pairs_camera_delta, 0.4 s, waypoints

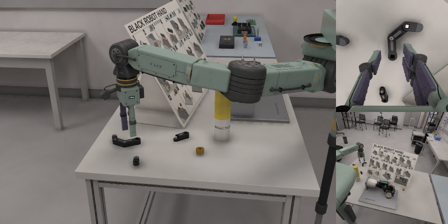R -119 49 1184, 3 90 43, -35 -39 85, 40. Base. Camera 609, -2 -90 -43

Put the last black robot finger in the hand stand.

position x=+1 y=+38 z=+19 rotation rx=+0.0 ry=-0.1 rz=-0.1 | base forward=+0 left=+0 turn_left=+0.0
